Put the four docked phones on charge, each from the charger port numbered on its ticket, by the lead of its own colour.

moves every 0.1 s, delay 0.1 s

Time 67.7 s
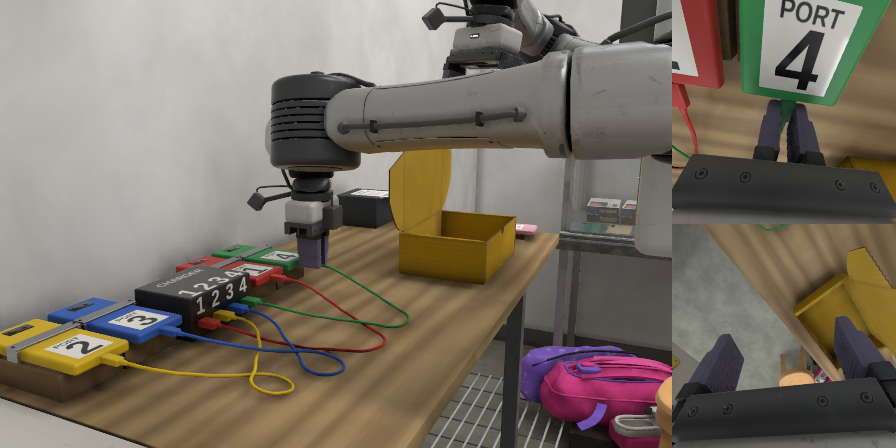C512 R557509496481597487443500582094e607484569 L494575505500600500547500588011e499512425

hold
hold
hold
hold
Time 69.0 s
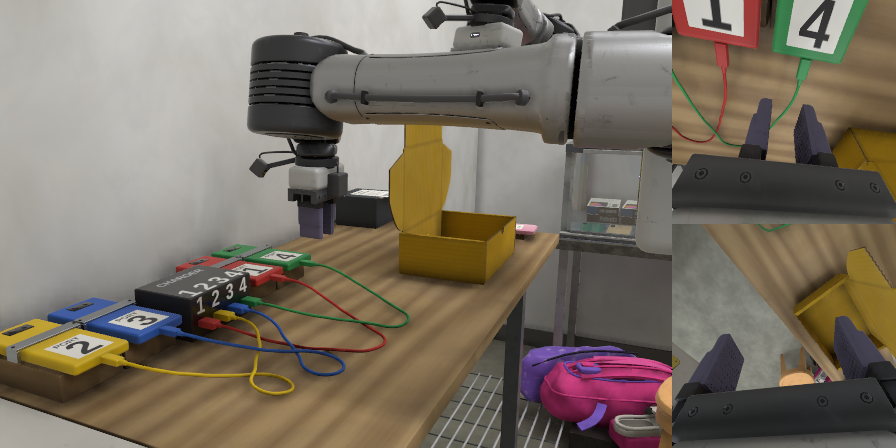C512 R557509496481597487443500582094e607484569 L495558494497600502547500588026e491500410

L489477452502500504500
L488479453502500504500
L488479453502499504500e493483450
L488479453501499504500e496484450
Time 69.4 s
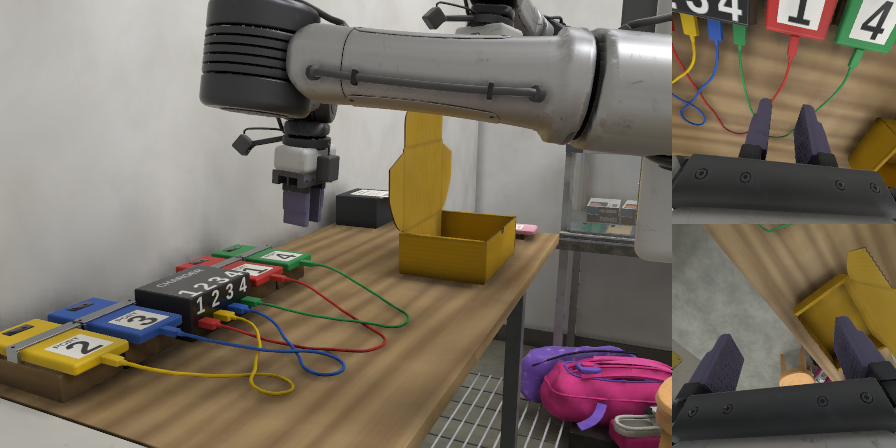C512 R557508496481597487443500582094e607484569 L490548474491599506547499588026e486493388

L489480455501500504500e499487452
L492485465501500503500e501492462
L495489476501500502500e502494474
L497495489
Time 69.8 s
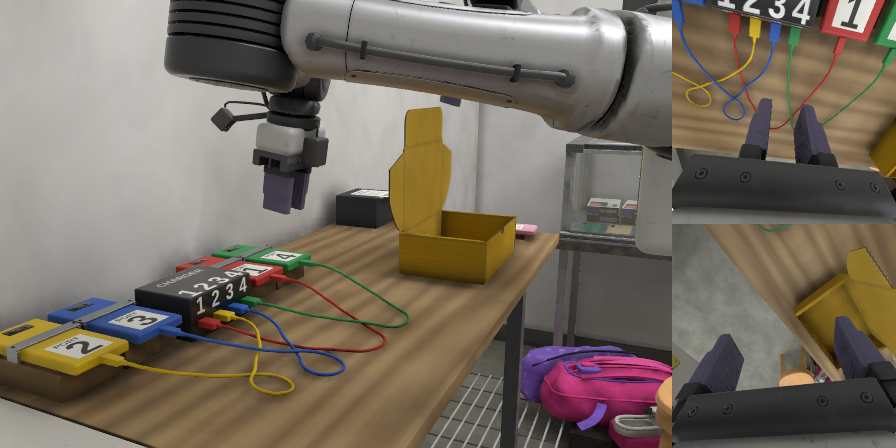C512 R557509495481597487443500582094e607483569 L486540457485599508546500589026e486488371

hold
L500500500
hold
hold
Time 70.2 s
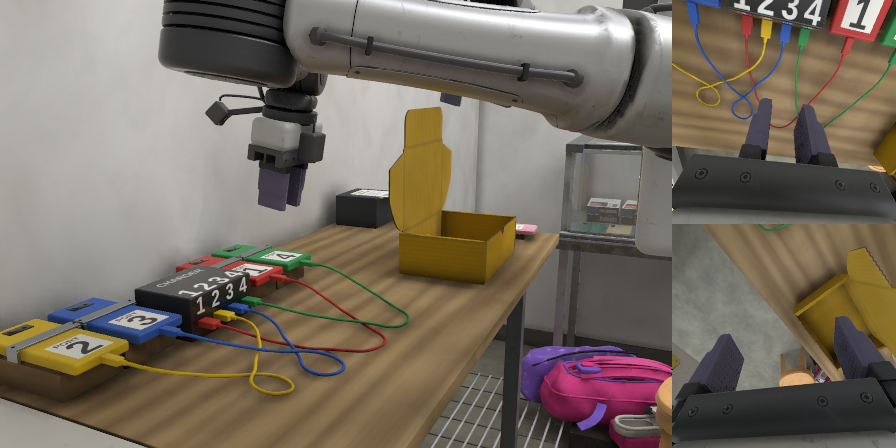C512 R557508495481597487443500582094e607483569 L485540455485599508546500589026e486488370

hold
hold
hold
hold
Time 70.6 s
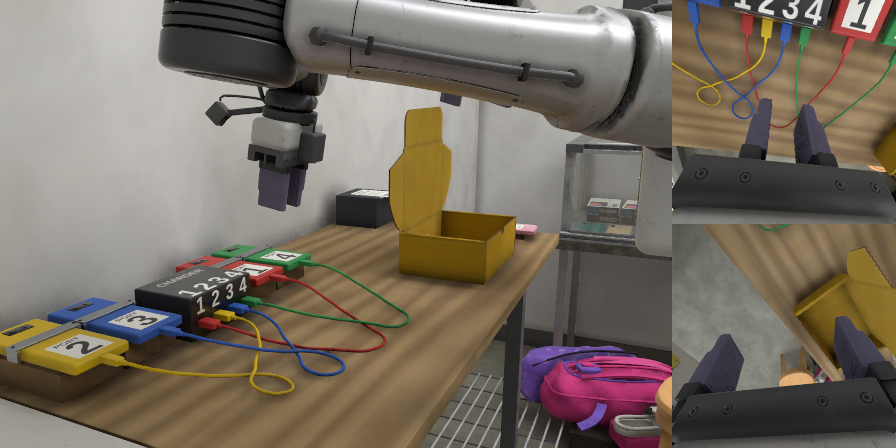C512 R557508495481597487443500582094e607483569 L485540455485599508546500589026e486488370

hold
hold
hold
hold
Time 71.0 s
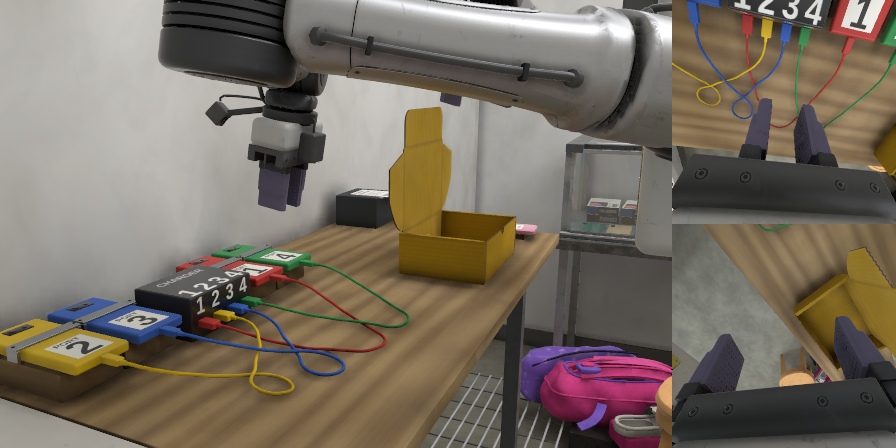C512 R557508495481597487443500582094e607483569 L485540455485599508546500589026e486488370

done
